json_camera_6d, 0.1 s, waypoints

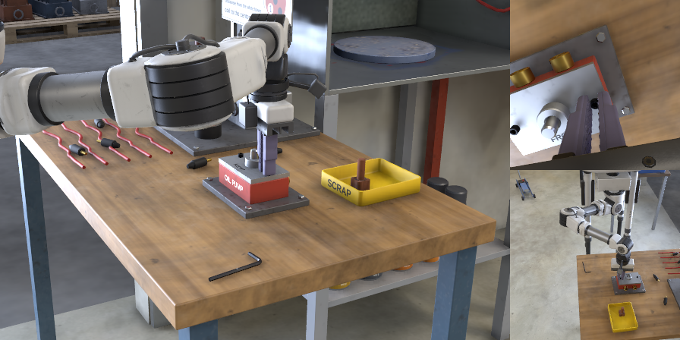R 21 -7 1296, 0 93 36, 36 34 -87, 9. Base. Camera 528, 1 -93 -36
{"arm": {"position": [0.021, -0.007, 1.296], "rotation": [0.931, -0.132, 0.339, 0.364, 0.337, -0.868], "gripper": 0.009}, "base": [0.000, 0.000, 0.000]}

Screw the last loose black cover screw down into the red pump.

{"arm": {"position": [0.019, -0.006, 1.295], "rotation": [0.998, -0.021, 0.061, 0.065, 0.357, -0.932], "gripper": 0.000}, "base": [0.000, 0.000, 0.000]}
